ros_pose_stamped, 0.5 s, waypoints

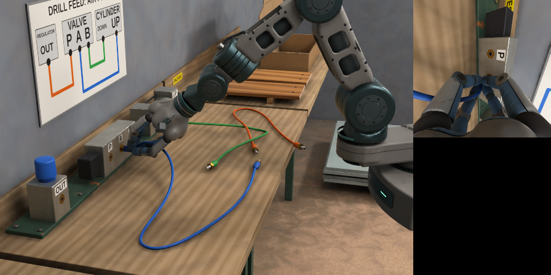R 744 -50 921, 71 -24 -66, 22 -82 53, 3, tips 0 -13 157, 10 0 158, 0 10 157, -13 0 158. Base. Camera 626 1301 1445, -4 -94 -35, -100 4 -1
pose: {position: {x: 0.7441, y: -0.0497, z: 0.9211}, orientation: {x: 0.887, y: 0.209, z: 0.350, w: 0.216}}
gripper: {position: 0.0034}
thumb: {thumb_x: 0.0000, thumb_y: -0.0127, thumb_z: 0.1572}
index: {index_x: 0.0103, index_y: 0.0000, index_z: 0.1577}
middle: {middle_x: 0.0000, middle_y: 0.0096, middle_z: 0.1574}
ring: {ring_x: -0.0127, ring_y: 0.0000, ring_z: 0.1579}
base: {forward: 0.0000, left: 0.0000, turn_left: 0.000}

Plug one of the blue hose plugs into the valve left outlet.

pose: {position: {x: 0.7433, y: -0.0491, z: 0.9213}, orientation: {x: 0.883, y: 0.205, z: 0.359, w: 0.222}}
gripper: {position: 0.0282}
thumb: {thumb_x: 0.0000, thumb_y: -0.0252, thumb_z: 0.1575}
index: {index_x: 0.0245, index_y: 0.0000, index_z: 0.1571}
middle: {middle_x: 0.0000, middle_y: 0.0249, middle_z: 0.1576}
ring: {ring_x: -0.0246, ring_y: 0.0000, ring_z: 0.1573}
base: {forward: 0.0007, left: 0.0000, turn_left: -0.003}
